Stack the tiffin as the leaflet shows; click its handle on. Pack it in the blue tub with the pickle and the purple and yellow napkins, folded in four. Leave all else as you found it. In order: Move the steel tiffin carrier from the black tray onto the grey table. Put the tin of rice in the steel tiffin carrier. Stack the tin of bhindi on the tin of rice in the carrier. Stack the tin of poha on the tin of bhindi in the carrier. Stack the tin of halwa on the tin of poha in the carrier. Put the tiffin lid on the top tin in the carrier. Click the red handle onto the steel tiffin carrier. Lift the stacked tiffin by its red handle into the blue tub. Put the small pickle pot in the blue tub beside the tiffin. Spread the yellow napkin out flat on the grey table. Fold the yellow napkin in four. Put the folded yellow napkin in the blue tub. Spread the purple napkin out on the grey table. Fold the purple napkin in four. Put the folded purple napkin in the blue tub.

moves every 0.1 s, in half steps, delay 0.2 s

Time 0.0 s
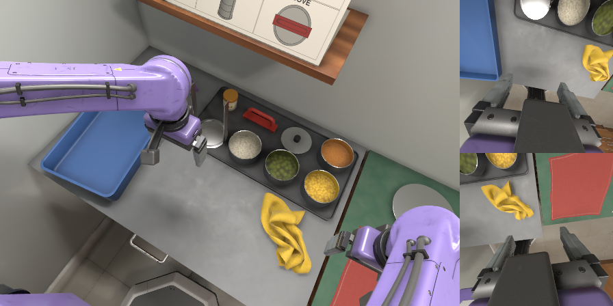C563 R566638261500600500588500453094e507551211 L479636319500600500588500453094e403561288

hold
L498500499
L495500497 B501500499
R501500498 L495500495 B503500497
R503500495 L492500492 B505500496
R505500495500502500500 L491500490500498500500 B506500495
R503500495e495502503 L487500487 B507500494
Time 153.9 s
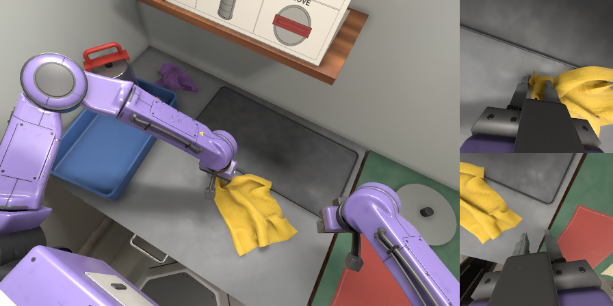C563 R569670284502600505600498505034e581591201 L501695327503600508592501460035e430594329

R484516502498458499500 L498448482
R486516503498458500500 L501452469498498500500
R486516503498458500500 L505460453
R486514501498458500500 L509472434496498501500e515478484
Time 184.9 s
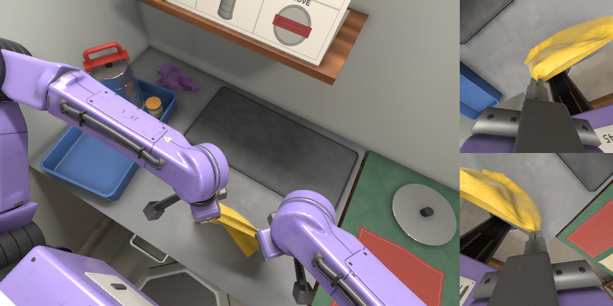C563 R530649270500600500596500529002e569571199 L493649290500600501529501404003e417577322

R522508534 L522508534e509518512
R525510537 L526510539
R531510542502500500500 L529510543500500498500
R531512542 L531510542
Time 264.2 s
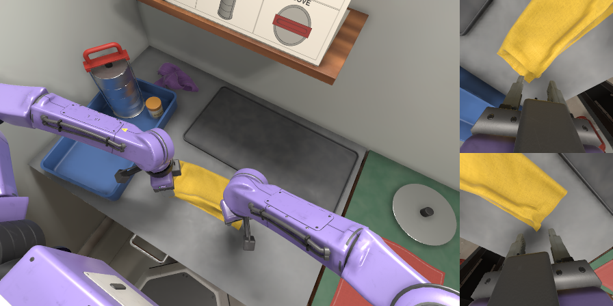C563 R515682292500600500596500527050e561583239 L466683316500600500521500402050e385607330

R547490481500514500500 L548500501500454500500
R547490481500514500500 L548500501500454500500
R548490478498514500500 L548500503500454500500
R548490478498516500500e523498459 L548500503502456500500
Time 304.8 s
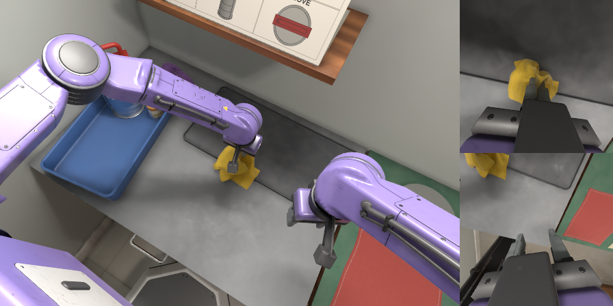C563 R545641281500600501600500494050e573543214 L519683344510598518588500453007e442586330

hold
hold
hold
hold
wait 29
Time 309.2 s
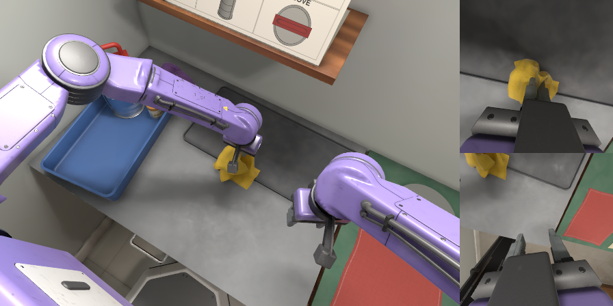C563 R545641281500600501600500494050e573543214 L519683344510598518588500453007e442586330

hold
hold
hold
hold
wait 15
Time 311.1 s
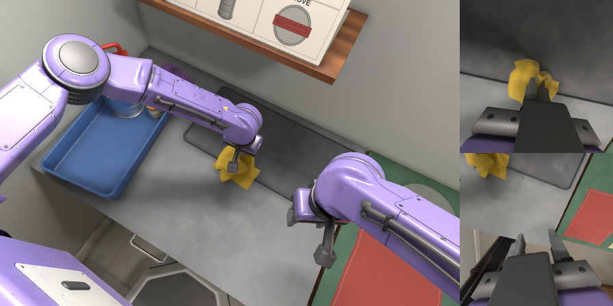C563 R545641281500600501600500494050e573543214 L519683344510598518588500453007e442586330

L499508504
R500500500500500500493 L500516508500500500539
R499504502 L501522512
R496508507498498500500 L501522514e503524497
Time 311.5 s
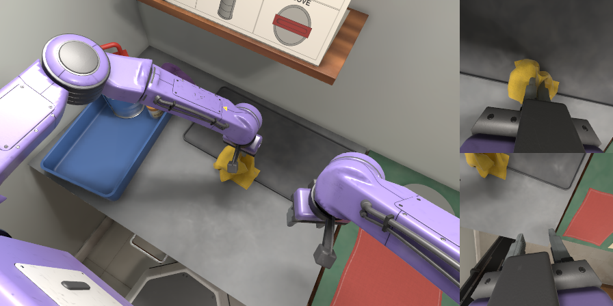C563 R545641281500600501600500494050e573543214 L519683344510598518588500453007e442586330

R493516512498496500495 L499514513
R488524519 L499504513
R485532524500494500500 L496490511
R482538529 L496482507
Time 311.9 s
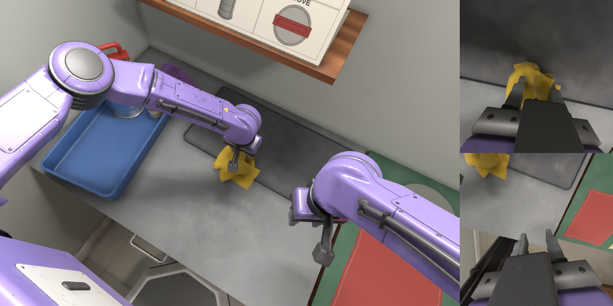C563 R545641282499600500600501494038e573544216 L519687345510598518588500453046e442589330

R481542531502494500500 L495478503
R481544533502494500500 L494480501
R481544533502492500500 L491476498
R483544533500492500500e491530547 L487472497
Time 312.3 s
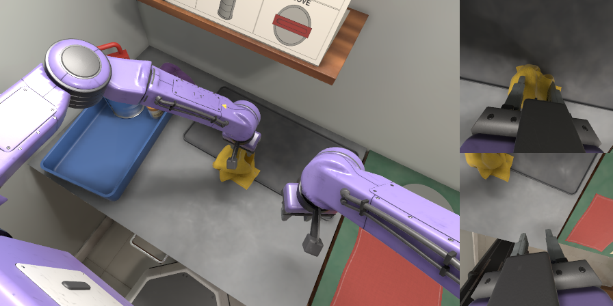C563 R542648287499600499600501498038e572546223 L519685347510598518588500453046e441588330

R481544531500492500500e492532545 L482462494500502500500
R481542531500494500500e492534543 L474460494500504502500
R481542531500494500500 L464464494499510502500
R483542533502494500500 L452474495495516505500e448482516
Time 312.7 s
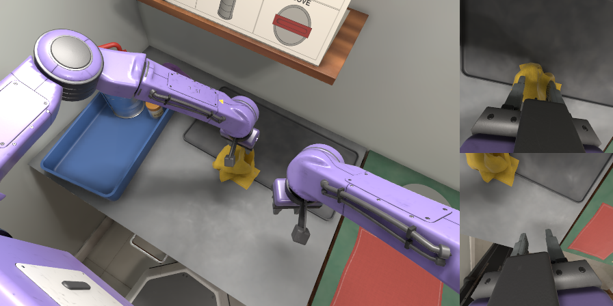C563 R539655292500600499600500502038e570551232 L517680347510598518588500453046e439584331

R481544533502492500500 L439484496493524506500e441492518
R481544533502492500500 L429494494492530508500
R481544533500494500500 L421502496492534510500
R481542533500494500500 L417504495492536510500
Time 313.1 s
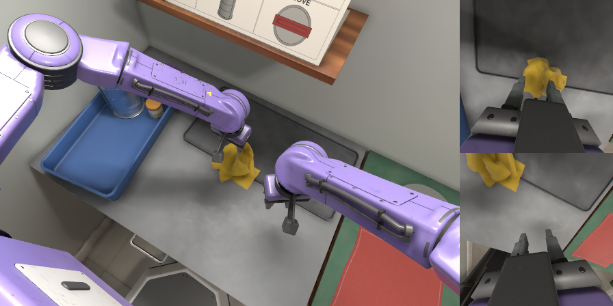C563 R536662297500600499600500506038e567556239 L510675346510598516584500446046e431580334

R481542533500494500500 L417504495490538511500
R481542533502492500500e481542531 L415504498490538511500e430504507
R481544531 L415504498490538511500
R481542531502494500500 L417504497490536511500
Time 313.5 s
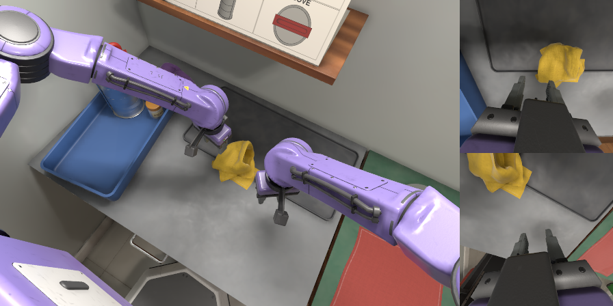C563 R533669302500600499600500509038e564562246 L498675345507599510573502432046e420579336

R483538531500494500500 L423504496492534510500
R486534526500494500500 L432504498492530508500
R490526519 L448504498493522506500
R493518514 L465502498495516505500
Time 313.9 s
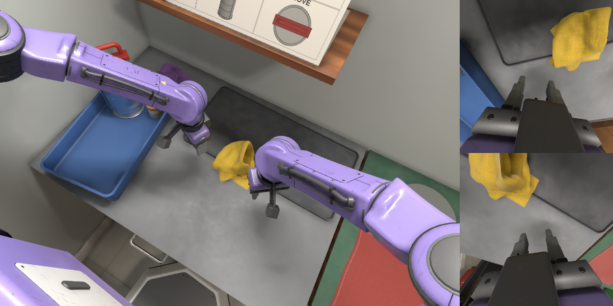C563 R530677308500600499599500513038e560569251 L483676345503600503555501416046e409579336

L481500498
hold
R500502500
hold
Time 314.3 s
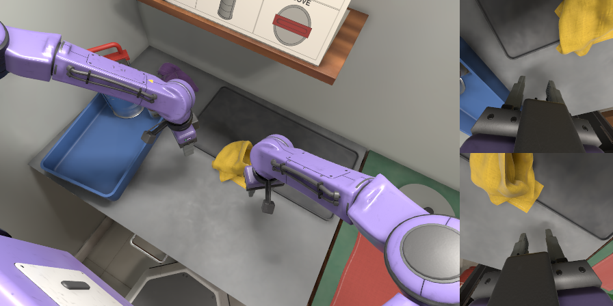C563 R528680311500600499599500515038e558573253 L475677344500600500545500411046e403579336

L500500500
R500500500500498500500
hold
hold
hold
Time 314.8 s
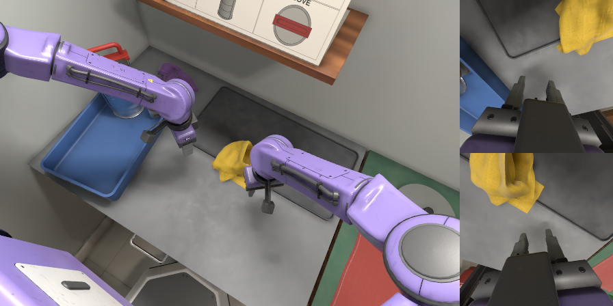C563 R528681311500600499599500515038e558573253 L475677344500600500545500411046e403579336

R497502505500502500495
R494508510500506500500
R486516518500510500500
R482524527500514500500
R476532537502518500500
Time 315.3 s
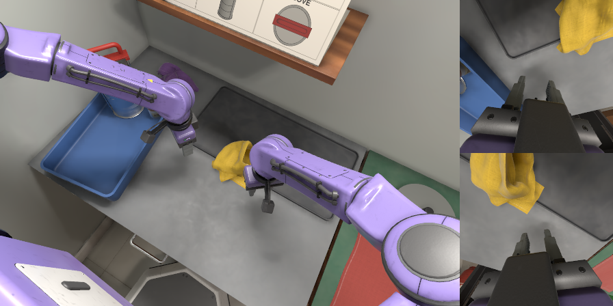C563 R528681312500600499599500515033e557573254 L475677344500600500545500411046e403579336

R473538541502522500500e465546525
R472540539502520500500e463548525
R476540537502518501500
R482540527502512501500
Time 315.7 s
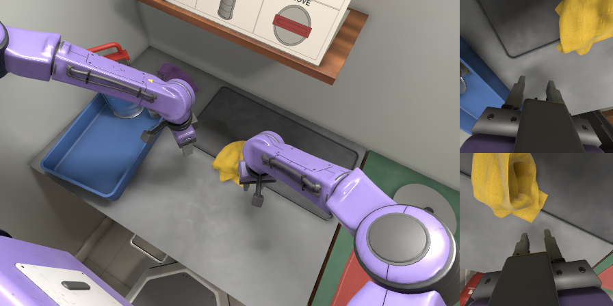C563 R525686317500600499600500505033e552578258 L475677344500600500545500411046e403579336

R488538519502508500500
R493536512
R496532507500502500500
R497524505
